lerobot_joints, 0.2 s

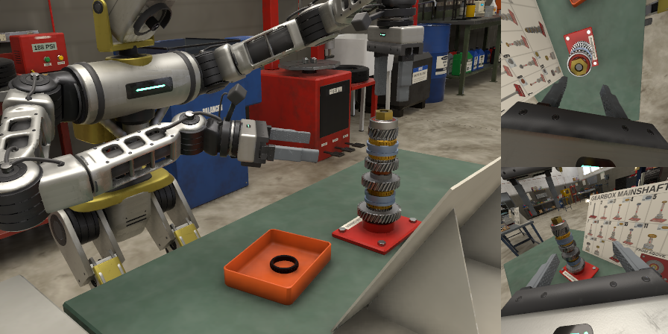R joints 71 33 -79 120 9 -43 -113, 491 60 973, 70 70 -15, 71 -71 0, 100. L joints 115 31 -95 57 -76 108 -90, 544 250 1044, 0 0 -100, -89 46 0, 62. Torso joints 297. Base. Camera 991 -580 1217, -67 67 -33, 71 70 -4
{"right_j1.pos": 70.5, "right_j2.pos": 32.9, "right_j3.pos": -78.6, "right_j4.pos": 119.6, "right_j5.pos": 8.9, "right_j6.pos": -42.5, "right_j7.pos": -112.6, "right_grip.pos": 91, "left_j1.pos": 114.6, "left_j2.pos": 30.9, "left_j3.pos": -95.0, "left_j4.pos": 56.7, "left_j5.pos": -76.2, "left_j6.pos": 107.7, "left_j7.pos": -90.2, "left_grip.pos": 57, "t1.pos": 297.1, "forward.pos": 0.0, "left.pos": 0.0, "turn_left.pos": 0.0}

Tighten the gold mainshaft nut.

{"right_j1.pos": 70.6, "right_j2.pos": 32.9, "right_j3.pos": -78.6, "right_j4.pos": 119.7, "right_j5.pos": 9.0, "right_j6.pos": -42.5, "right_j7.pos": -112.6, "right_grip.pos": 91, "left_j1.pos": 115.9, "left_j2.pos": 35.1, "left_j3.pos": -96.3, "left_j4.pos": 56.6, "left_j5.pos": -76.7, "left_j6.pos": 108.6, "left_j7.pos": -94.8, "left_grip.pos": 60, "t1.pos": 296.7, "forward.pos": -0.2, "left.pos": 0.1, "turn_left.pos": 0.0}
